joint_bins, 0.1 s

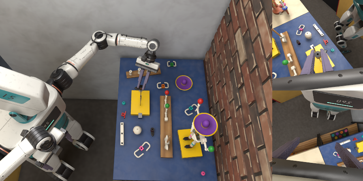R joints 149 23 -99 98 -35 98 -106, 298 -65 408, 0 0 -100, 0 100 0, 128. L joints 113 86 -108 70 129 -100 -95, 391 489 201, 9 -63 -77, -99 -11 -2, 20. Torso joints 317. Base. Camera 682 -97 1474, -21 39 -90, 86 50 1

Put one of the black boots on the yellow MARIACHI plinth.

128 128 128 128 128 128 128 255 124 129 127 129 129 132 125 0 128 128 128 128
